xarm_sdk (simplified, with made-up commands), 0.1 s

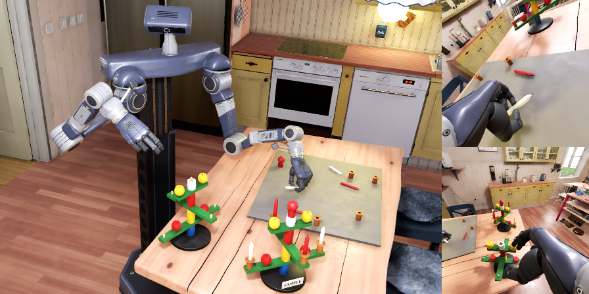R 460 -302 363, 0 58 -82, 100 0 0, 46, tips 15 16 125, 23 77 126, 6 78 126, -10 40 66, -21 39 59. L 554 293 37, -3 -10 -99, -98 17 1, 1, tips 17 -35 106, 18 -58 108, 7 -44 67, -10 -41 60, -21 -40 54. Base. Camera 1664 -914 1063, -71 52 -46, 57 82 4
right.set_servo_cartesian([459.9, -302.4, 362.6, 179.9, -35.2, 90.0])
right.set_gripper_position(408)
right.move_thumb(15.1, 16.4, 124.7)
right.move_index(23.4, 77.3, 125.6)
right.move_middle(6.2, 77.7, 125.7)
right.move_ring(-9.8, 40.3, 65.9)
right.move_little(-21.2, 38.9, 59.3)
left.set_servo_cartesian([553.5, 292.8, 36.9, 179.3, -6.2, -99.9])
left.set_gripper_position(11)
left.move_thumb(17.4, -34.6, 105.9)
left.move_index(18.4, -57.9, 107.9)
left.move_middle(6.5, -43.8, 67.4)
left.move_ring(-9.8, -41.3, 59.9)
left.move_little(-21.2, -40.0, 54.3)
base.move(0.0, 0.0, 0.0)

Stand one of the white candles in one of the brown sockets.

right.set_servo_cartesian([459.9, -302.3, 362.5, 180.0, -35.2, 90.0])
right.set_gripper_position(409)
right.move_thumb(15.2, 16.2, 124.7)
right.move_middle(6.2, 77.3, 125.7)
right.move_ring(-9.9, 40.8, 65.4)
right.move_little(-21.0, 39.6, 58.5)
left.set_servo_cartesian([568.0, 287.1, 41.7, 179.5, -12.9, -93.4])
left.set_gripper_position(0)
left.move_thumb(17.6, -37.2, 105.0)
left.move_index(18.8, -55.8, 107.1)
left.move_middle(6.1, -44.0, 66.9)
left.move_ring(-9.9, -41.3, 59.9)
left.move_little(-20.8, -40.9, 53.6)
base.move(0.0, 0.1, 0.0)
